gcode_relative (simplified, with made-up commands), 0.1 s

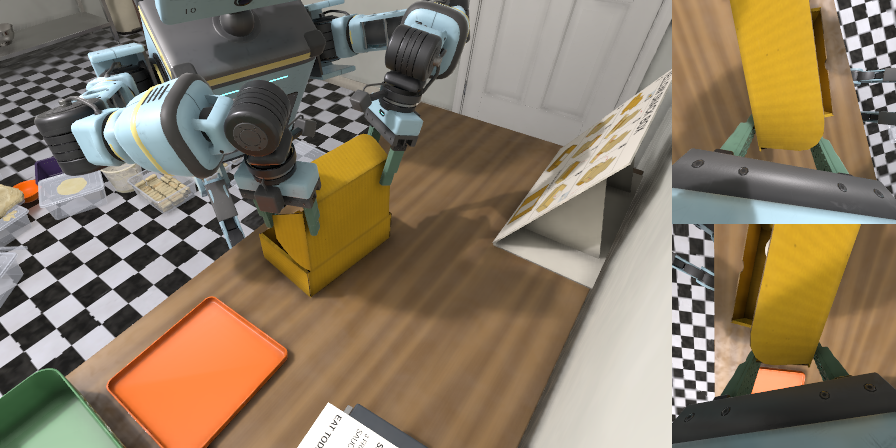R 598 -125 174, -8 14 -99, 76 65 3, 67. L 553 77 174, -3 -28 -96, -98 18 -3, 67. Base. Camera 1070 -312 642, -63 36 -69, 53 85 -4

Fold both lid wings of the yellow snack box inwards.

T1 G91 G1 X-0.2 Y-1.9 Z0.1 A-0.5 B-0.5 C-0.5 S63.4
T2 G91 G1 X1.0 Y0.8 Z1.0 A0.5 B0.5 C2.5 S57.5
